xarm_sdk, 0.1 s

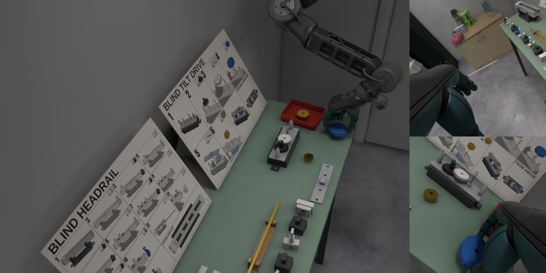R 377 -266 855, 0 0 -100, -8 -100 0, 31, tips 15 15 125, 15 78 125, 7 43 67, -10 40 59. L 457 -51 1116, 0 0 -100, -100 0 0, 96, tips 15 12 123, 21 -106 124, 4 -106 125, -13 -107 122. Camera 1472 -329 1796, -70 -24 -67, -25 96 -8
right.set_servo_cartesian([376.9, -265.7, 855.3, 179.9, -0.1, -4.8])
right.set_gripper_position(271)
right.move_thumb(15.1, 15.2, 124.5)
right.move_index(15.4, 78.2, 125.4)
right.move_middle(6.6, 43.4, 67.4)
right.move_ring(-9.9, 40.3, 59.3)
left.set_servo_cartesian([456.7, -51.2, 1115.6, 180.0, 0.0, -90.0])
left.set_gripper_position(850)
left.move_thumb(15.1, 12.0, 123.1)
left.move_index(21.1, -105.7, 124.2)
left.move_middle(4.0, -106.2, 125.3)
left.move_ring(-12.5, -106.9, 121.6)

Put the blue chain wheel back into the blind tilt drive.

right.set_servo_cartesian([382.9, -279.3, 889.3, 179.9, -0.1, -7.8])
right.set_gripper_position(140)
right.move_thumb(15.5, 27.5, 123.2)
right.move_index(16.4, 66.8, 124.4)
right.move_middle(6.6, 43.4, 65.2)
right.move_ring(-9.9, 41.3, 57.3)
left.set_servo_cartesian([456.9, -51.5, 1115.7, 180.0, 0.0, -90.0])
